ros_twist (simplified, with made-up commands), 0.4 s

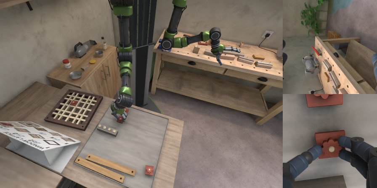R 341 -402 41, 6 5 -100, 75 66 8, 23, tips 0 -20 145, 12 20 147, -12 20 146. L 402 521 317, 66 62 -42, -31 -28 -91, 126, tips 0 75 145, 12 -74 147, -12 -74 147. Base. Camera 835 -545 882, -56 35 -75, 49 87 4

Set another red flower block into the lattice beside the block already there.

right_twist: {linear: {x: -0.007, y: -0.007, z: 0.050}, angular: {x: 0.00, y: 0.00, z: 0.00}}
right_gripper: {position: 0.009}
right_thumb: {thumb_x: 0.000, thumb_y: 0.000, thumb_z: 0.000}
right_index: {index_x: 0.000, index_y: 0.000, index_z: 0.000}
right_middle: {middle_x: 0.000, middle_y: 0.000, middle_z: 0.000}
left_twist: {linear: {x: 0.000, y: 0.000, z: 0.000}, angular: {x: 0.00, y: 0.00, z: 0.00}}
left_gripper: {position: 0.126}
left_thumb: {thumb_x: 0.000, thumb_y: 0.000, thumb_z: 0.000}
left_index: {index_x: 0.000, index_y: 0.000, index_z: 0.000}
left_middle: {middle_x: 0.000, middle_y: 0.000, middle_z: 0.000}
cmd_vel: {linear: {x: 0.000, y: 0.000}, angular: {z: 0.000}}
